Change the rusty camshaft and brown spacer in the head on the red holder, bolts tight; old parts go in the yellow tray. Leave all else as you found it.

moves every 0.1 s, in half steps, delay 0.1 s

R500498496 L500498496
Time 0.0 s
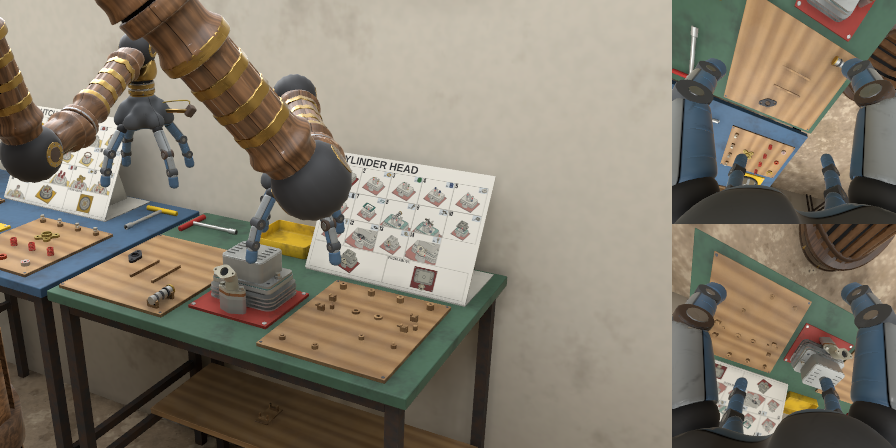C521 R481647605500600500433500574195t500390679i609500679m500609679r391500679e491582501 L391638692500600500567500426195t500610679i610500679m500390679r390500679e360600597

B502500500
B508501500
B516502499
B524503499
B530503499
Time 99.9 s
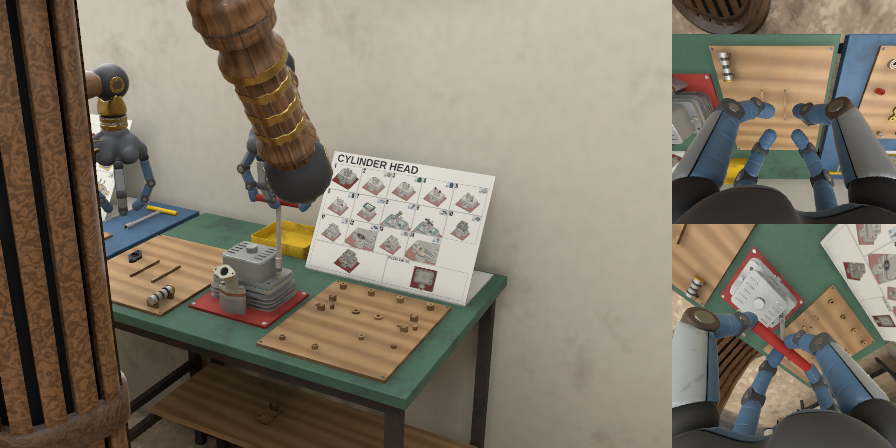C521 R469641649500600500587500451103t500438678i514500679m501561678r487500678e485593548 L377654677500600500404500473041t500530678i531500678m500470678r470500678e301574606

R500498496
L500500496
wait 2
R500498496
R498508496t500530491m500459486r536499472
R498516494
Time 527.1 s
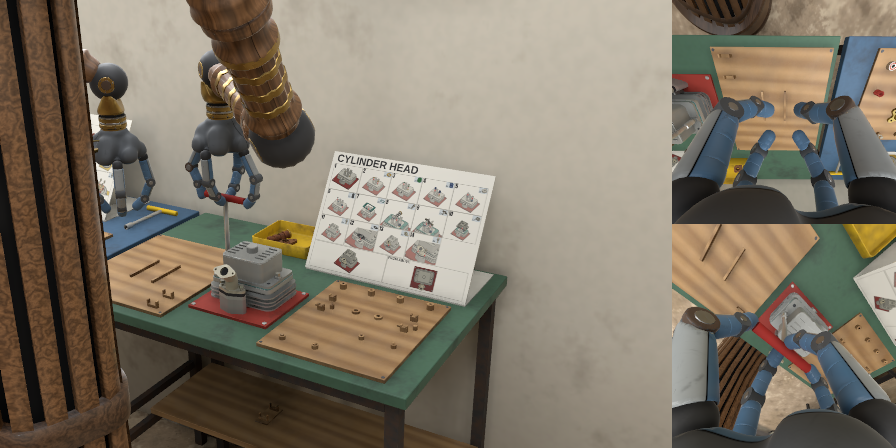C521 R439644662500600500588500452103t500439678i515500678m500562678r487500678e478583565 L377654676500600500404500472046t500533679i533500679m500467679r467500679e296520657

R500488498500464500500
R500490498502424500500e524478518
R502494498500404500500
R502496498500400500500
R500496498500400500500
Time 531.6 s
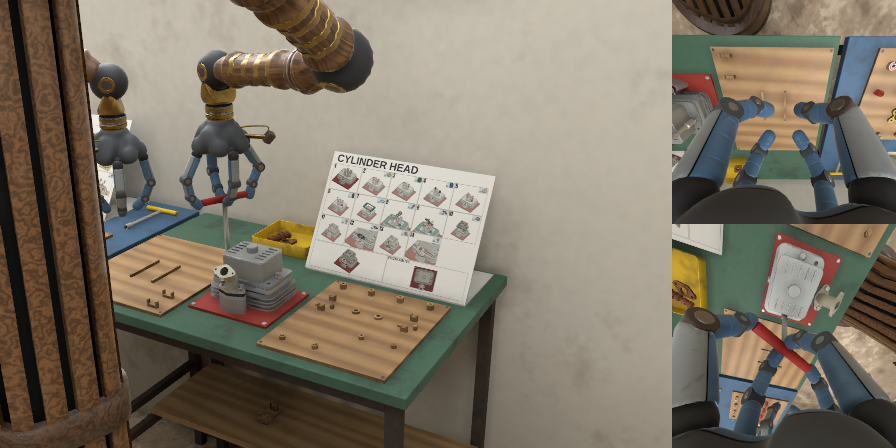C521 R438645662500600500408500462103t500439678i515500678m500561678r487500678e501558580 L377654676500600500404500472046t500533679i533500679m500467679r467500679e296520656

R500498496500596500500e484522492
R500498498500596500500
R500498498500598500500
R500498496500600500500e480522490
R500498496500600500500
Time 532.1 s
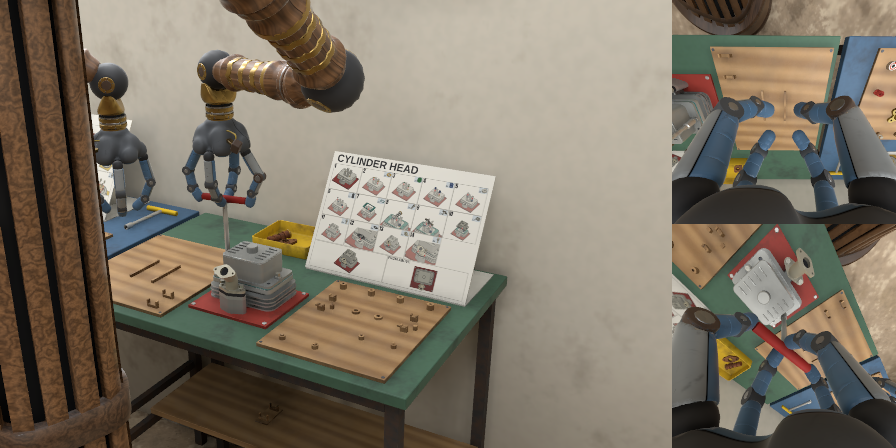C521 R438645662500600499415500553103t500439678i515500678m500562678r487500678e497565576 L377654676500600500404500472046t500533679i533500679m500467679r467500679e296520656

R500498498502600500500
R500498496502600500500e478524490
R502498496500600500500
R502498496500600500500
R500498494500602500500e476520490
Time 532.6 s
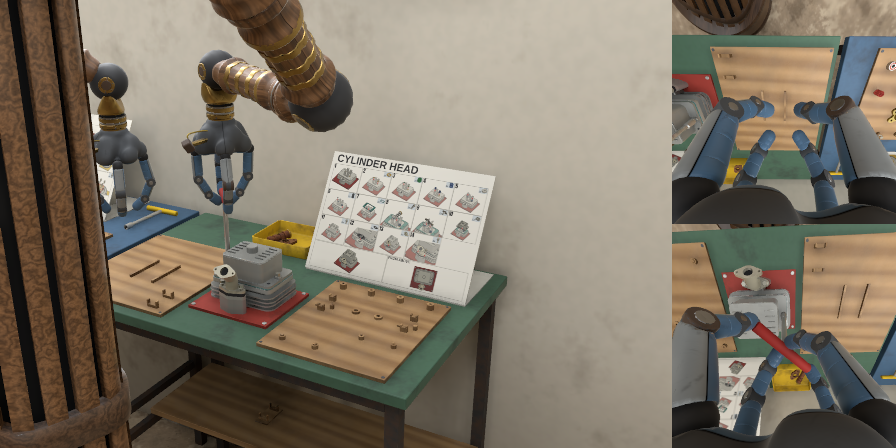C521 R439645663500600500496500600103t500439678i515500678m500562678r487500678e492573572 L377654676500600500404500472046t500533679i533500679m500467679r467500679e296520656

R498498494500602500500
R500498494500600498500
R500498494500600498500
R498498494500600500500e474516494
R500498496500600500500
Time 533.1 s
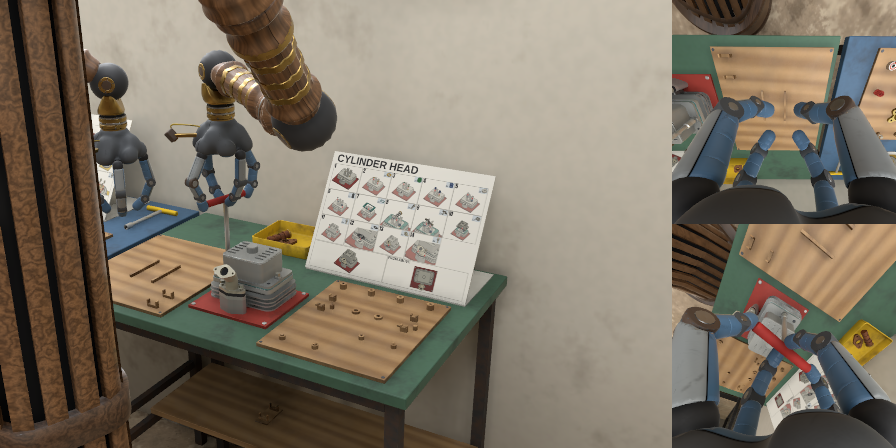C521 R439645662500600500581500559103t500439678i515500678m500562678r487500678e485579568 L377654676500600500404500472046t500533679i533500679m500467679r467500679e296520656

R498498496500600500500
R498498494500600500500
R498498494500600500500e474510494
R498498496500600500500
R500498496500564498500t499529492i466501474m500458485r535499472
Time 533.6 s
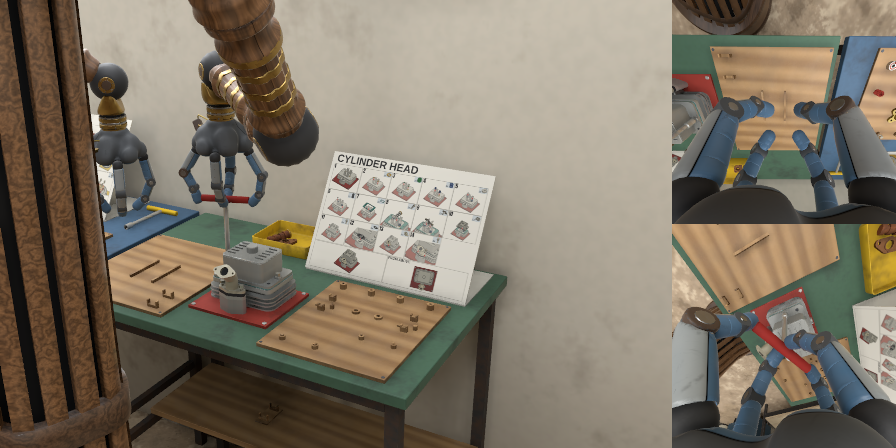C521 R439645662500600500594500467103t500439678i515500678m500562678r487500678e478584565 L377654676500600500404500472046t500533679i533500679m500467679r467500679e296520656

R500496496502514498500
R500492498502492500500
R502486498500492500500
R500486498500466500500
R500490496500426500500e520480518
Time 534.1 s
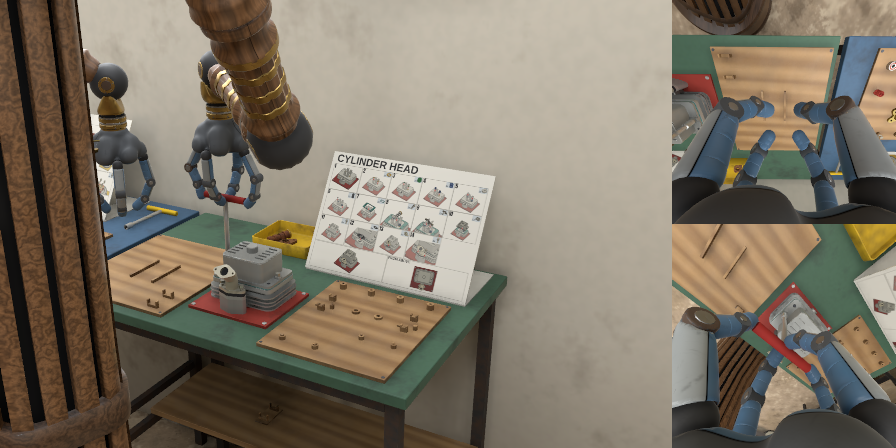C521 R439643662500600500590500456103t500439678i515500678m500562678r487500678e478584565 L377654676500600500404500472046t500533679i533500679m500467679r467500679e296520656

R500494498500404500500e528476520
R502496498500400500500
R502496498500400500500
R500496498500402502500e524474520
R500496498500402502500
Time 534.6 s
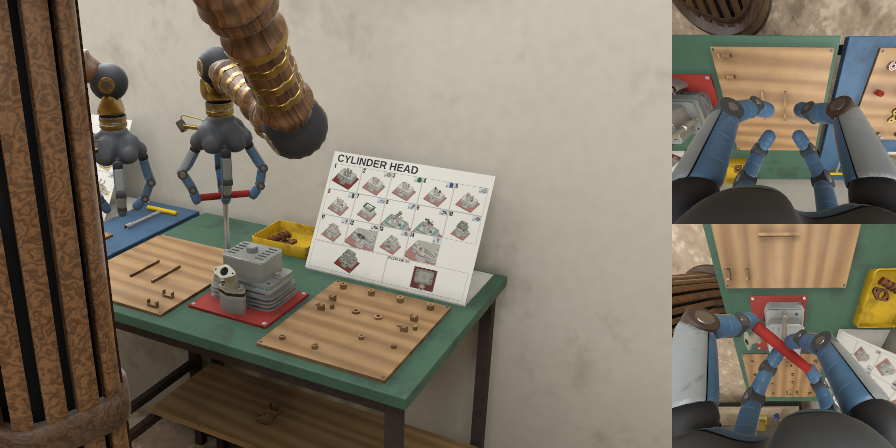C521 R439643662500600500589500545103t500439678i515500678m500562678r487500678e486579568 L377654677500600500404500472046t500533679i533500679m500467679r467500679e296520656

R502496498500400500500
R500496498500400500500e522472522
R498498498498402500500
R500496498498402500500
R500496498500400502500e520470520
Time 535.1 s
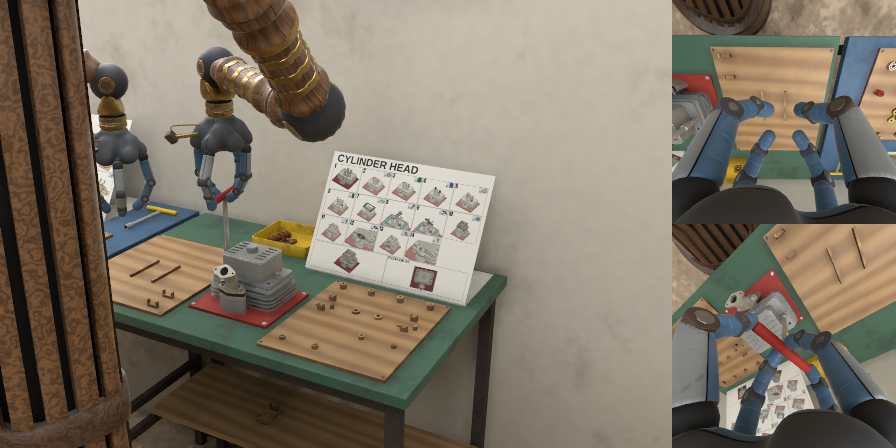C521 R439643662501600500514500599103t500439678i515500678m500562678r487500678e492572573 L377654676500600500404500472046t500533679i533500679m500467679r467500679e296520656

R500496498500400502500
R500496496500402500500
R500498496500402500500e514468520
R498496498500402500500
R498496498500400500500
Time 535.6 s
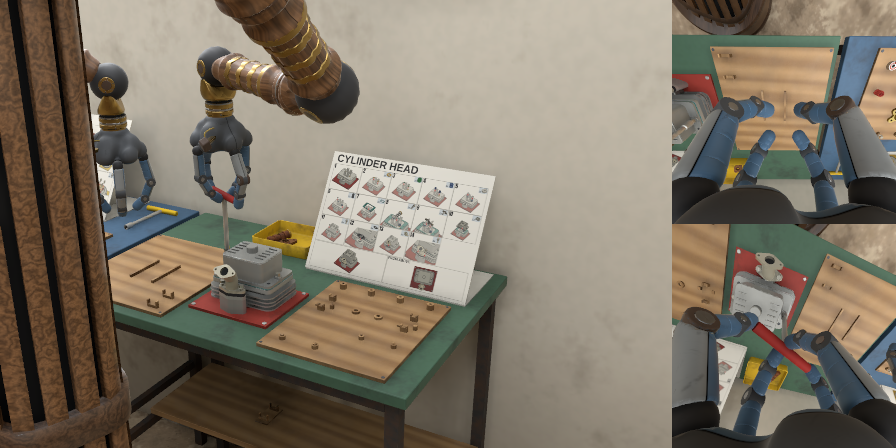C521 R439643663501600500427500568103t500439678i515500678m500561678r487500678e498564577 L377654676500600500404500472046t500533679i533500679m500467679r467500679e296520656

R498498494498400502500e510468520
R500496496498402502500
R502496496500402500500
R500496496500400500500e506470518
R500496496500402500500
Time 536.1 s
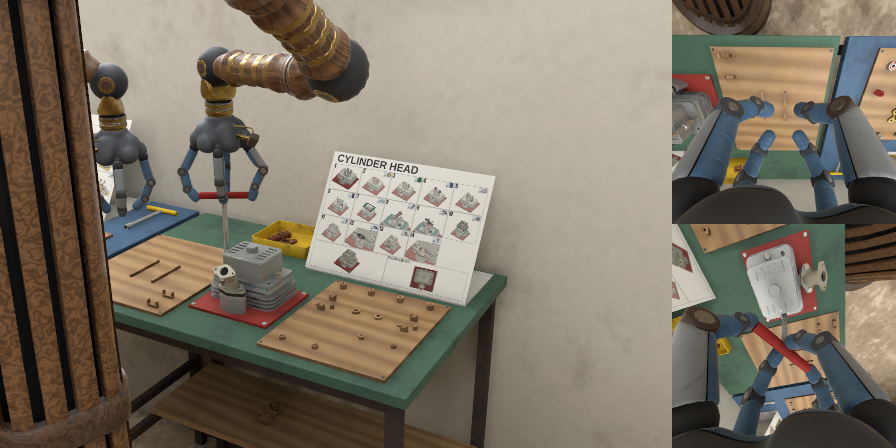C521 R438643662500600500402500479103t500439678i515500678m500562678r487500678e502557581 L377654677500600500404500472046t500533679i533500679m500467679r467500679e296520656

R500496496500404500500
R500498494500406500500e504472514
R500496496500406502500
R500496496500406502500
R500496496500406500500e500474514
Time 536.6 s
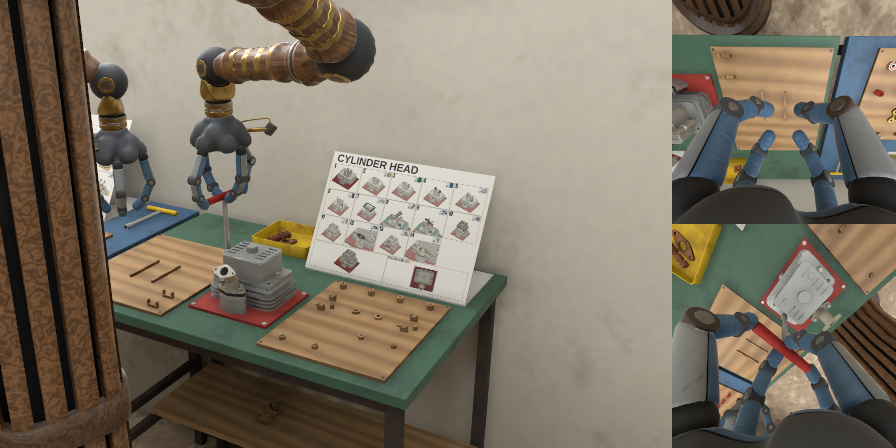C521 R438643662500600500458500409103t500439678i515500678m500562678r487500678e504550584 L377654677500600500404500472046t500533679i533500679m500467679r467500679e296520656

R500496496500414500500
R500500496500450500500
R500504496500486500500
R500506496
R500506496
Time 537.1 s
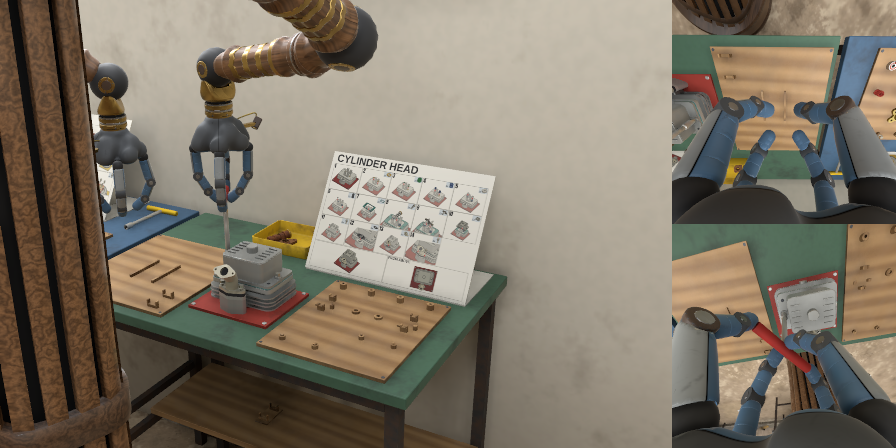C521 R438644662500600500507500400103t500439678i515500678m500561678r487500678e504547585 L377654677500600500404500472046t500533679i533500679m500467679r467500679e296520656

R500504496
hold
hold
R500498496500506500500
R500498496500540500500
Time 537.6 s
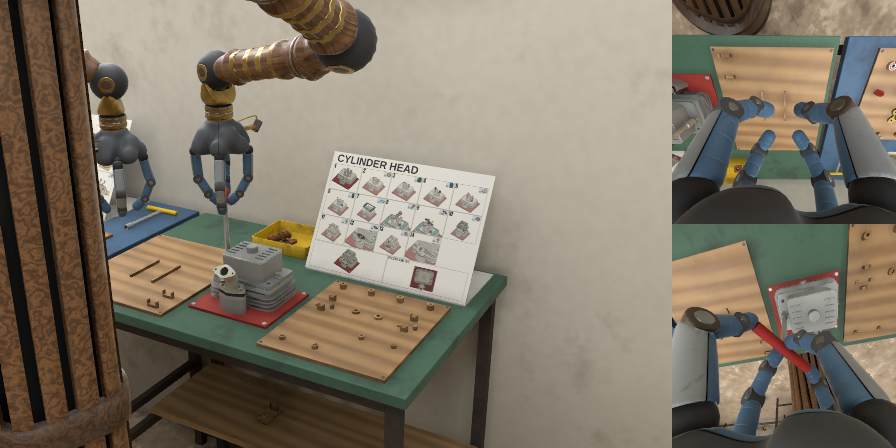C521 R438645662500600500506500400103t500439678i515500678m500561678r487500678e504548585 L377654677500600500404500472046t500533679i533500679m500467679r467500679e296520656

R500498496500578500500e490514496
R500498496500594500500
R500498496500596500500
R500498496498596500500e484522494
R500498498498596500500
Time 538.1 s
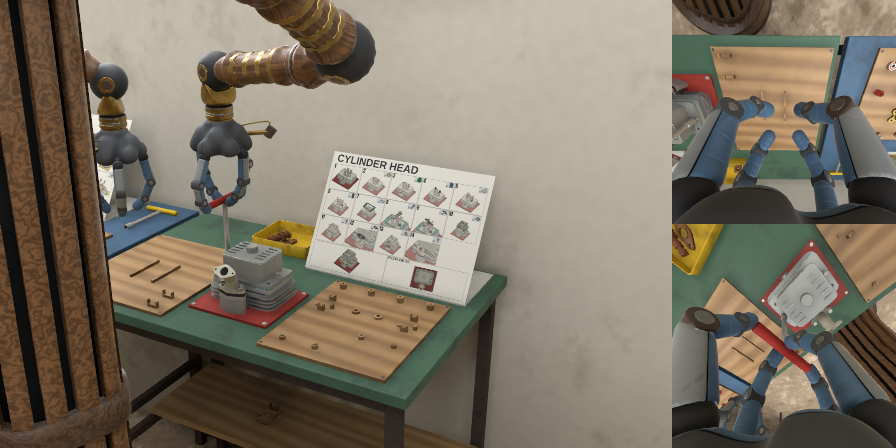C521 R438645662500600500435500424103t500439678i515500678m500561678r487500678e503554582 L377654676500600500404500472046t500533679i533500679m500467679r467500679e296520656

R498498498500596500500
R498498496500596500500e484522492
R500498496500596500500
R500498496500596500500
R500496498500598500500e482522492
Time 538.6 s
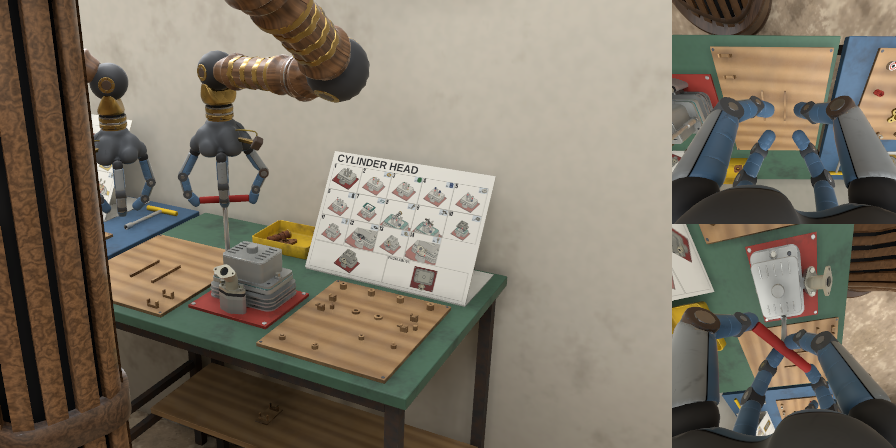C521 R438645662500600500400500507103t500439678i515500678m500561678r487500678e500561578 L377654676500600500404500472046t500533679i533500679m500467679r467500679e296520656

R500498498500598500500
R500498498500600500500
R500498496500600500500e480522488
R502498496500600500500
R502498496502600500500t499529492i466500474m499458486r535500473
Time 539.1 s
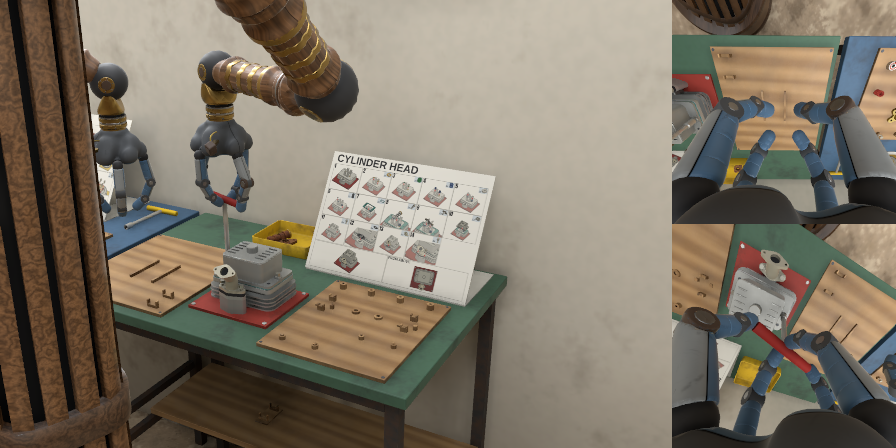C521 R439645663500600499449501586103t500439678i515500678m500561678r487500678e495569574 L377654677500600500404500472046t500533679i533500679m500467679r467500679e296520656

R500498494502602500500e478524488
R500498496500602498500
R502498496500600498500
R500498494500600500500e476520490
R500498494500600500500
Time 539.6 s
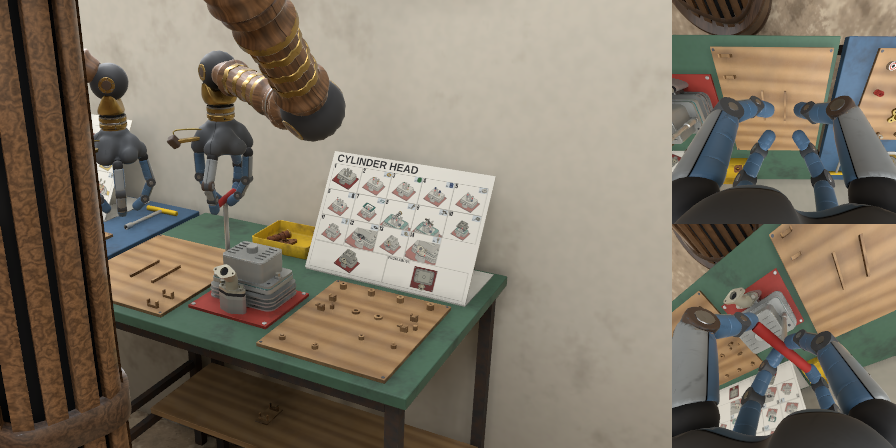C521 R439645662500600500543500590103t500439678i515500678m500561678r487500678e489576570 L377654677500600500404500472046t500533679i533500679m500467679r467500679e296520656

R500498496500600500500
R498498494500600498500
R498498494500600498500e474512494
R498498496500600500500
R500498496500602500500
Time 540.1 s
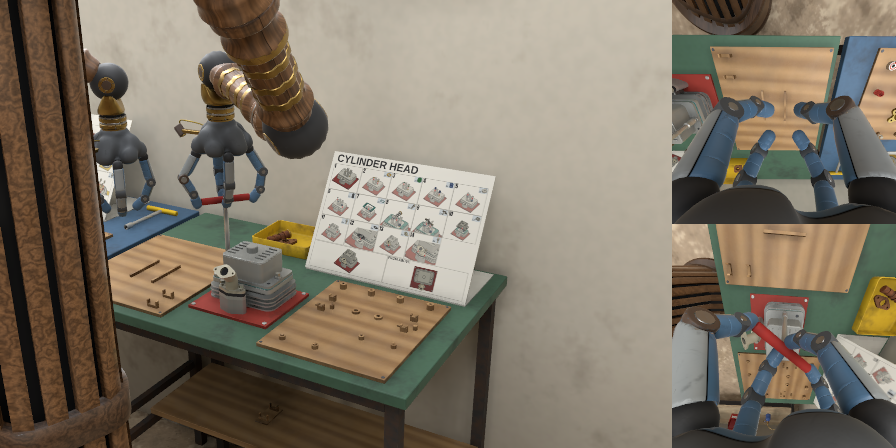C521 R439645662500600500599500515103t500439678i515500678m500561678r487500678e482581567 L377654676500600500404500472046t500533679i533500679m500467679r467500679e296520656

R498498496500602498500
R498498496502584498500e478506496
R500496496502538500500
R502492496500500500500
R500488496500490500500
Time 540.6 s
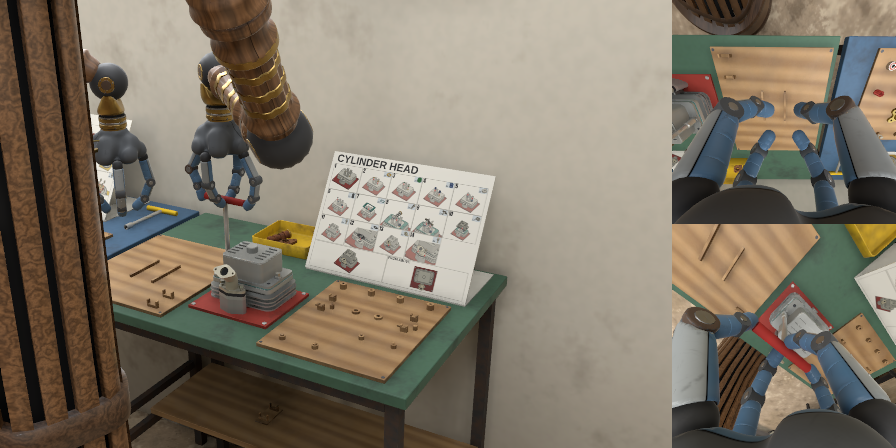C521 R439645662500600500587500451103t500439678i515500678m500561678r487500678e478584565 L377654676500600500404500472046t500533679i533500679m500467679r467500679e296520656

R500486498500482498500
R500488498500448498500
R500492498500414500500
R500496496500402502500e528480516
R502496496500400502500
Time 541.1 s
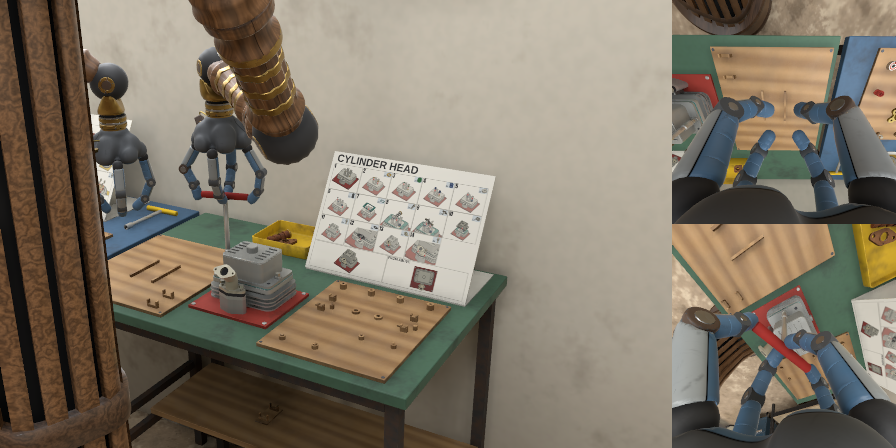C521 R439643662500600500600500498103t500439678i515500678m500561678r487500678e482581567 L377654676500600500404500472046t500533679i533500679m500467679r467500679e296520656

R504496498500400500500
R500498498500400500500e524474520
R500496500500402500500
R500496498498402502500
R500496498498400502500e522470520
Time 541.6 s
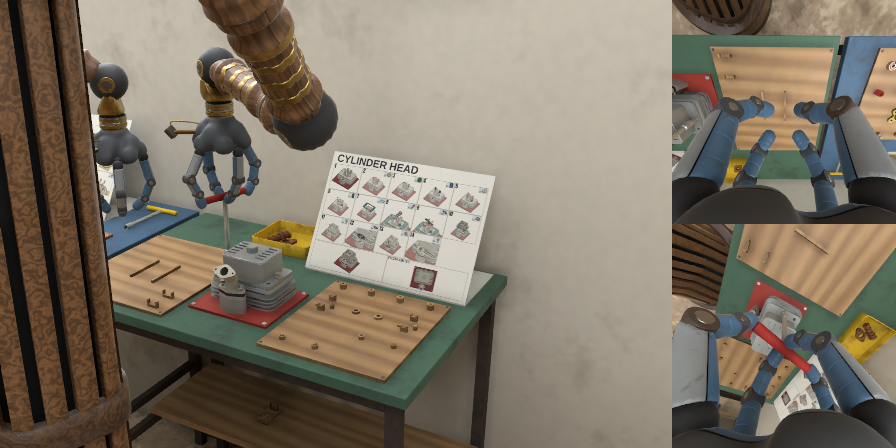C521 R439643662501600500559499581103t500439678i515500678m500561678r487500678e489576570 L377654677500600500404500472046t500533679i533500679m500467679r467500679e296520656

R500496498500400500500
R500496498500402500500
R498498496500402502500e518468520
R498498496500402502500
R502496498500400500500
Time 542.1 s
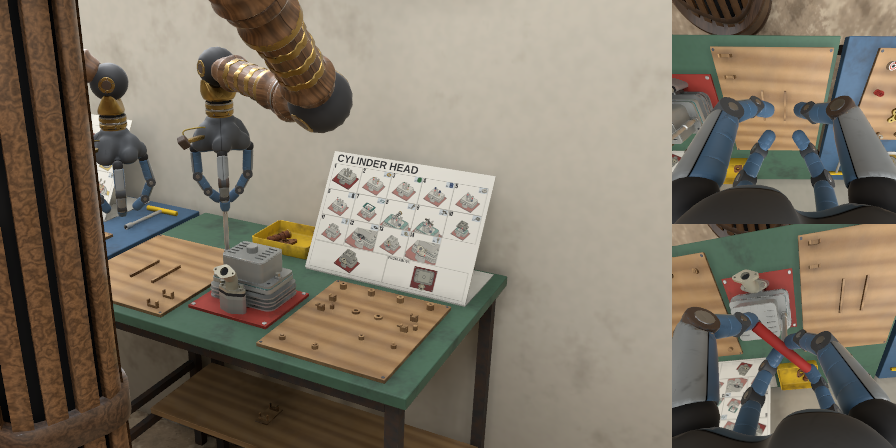C521 R439643662500600500467500594103t500439678i515500678m500561678r487500678e496568574 L377654676500600500404500472046t500533679i533500679m500467679r467500679e296520656

R500496498500400500500
R498496496498402500500e512468522
R498496496500402500500
R500496496500400500500
R500496496500400500500e508466520
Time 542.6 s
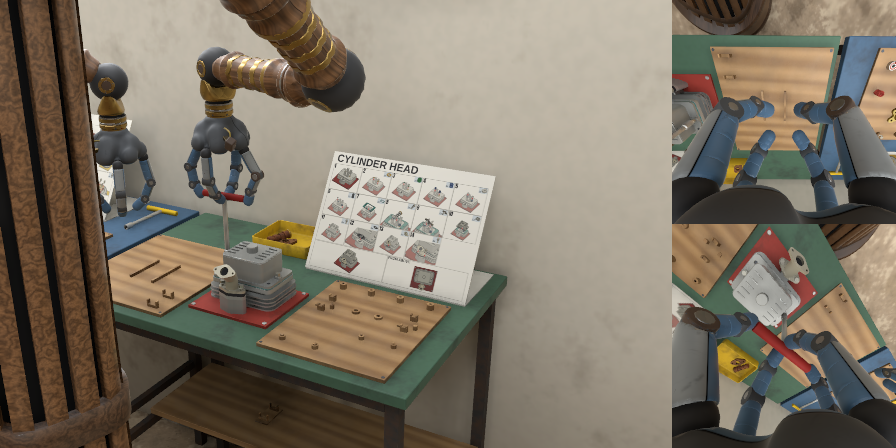C521 R438643662500600500404500527103t500439678i515500678m500561678r487500678e500561578 L377654677500600500404500472046t500533679i533500679m500467679r467500679e296520656

R500496496500402500500
R500496496498402500500
R498498496498402502500e500472518
R500496496500404502500
R502496494502406500500
